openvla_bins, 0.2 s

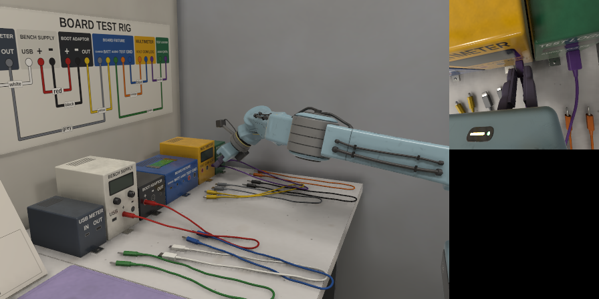R -16 41 1246, -63 63 46, 42 -22 88, 12. Base. Camera 393, 0 -97 -24

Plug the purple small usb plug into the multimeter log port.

128 128 128 128 128 128 0 128 128 128
